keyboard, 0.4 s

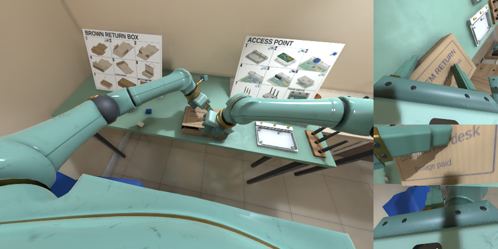R 76 467 265, -42 90 14, 89 44 -14, 0. L 106 475 383, 61 79 -11, 40 -42 -82, 84. Base. Camera 1352, 0 84 54, 100 0 0

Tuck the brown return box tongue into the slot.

R> d1 r1 w4 L> f2 s1 x1
